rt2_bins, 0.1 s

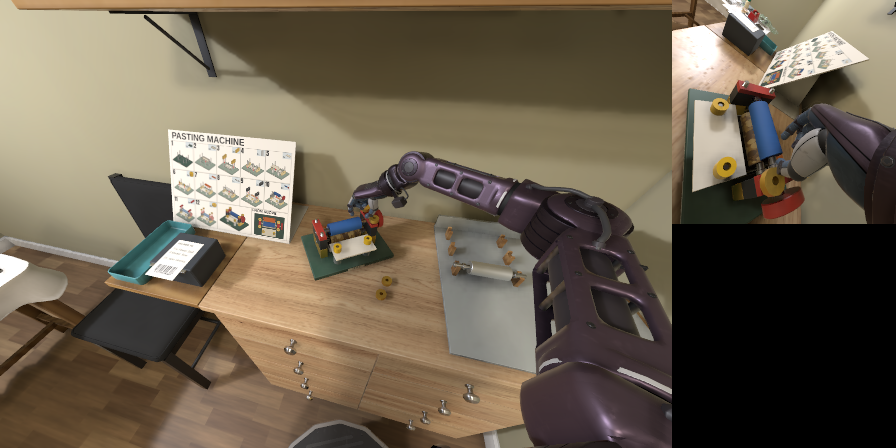R 590 -159 116, 4 6 -100, 57 82 7, 13, tips 4 25 102, 13 65 105, 6 36 62, -8 34 55, -18 33 50. Base. Camera 136 -15 524, 72 -12 -68, -16 -99 0

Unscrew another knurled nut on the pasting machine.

0 128 124 128 128 128 128 196 131 127 128 128 128 128 128 128 128 128 128 128 128 128 128 128 128 128
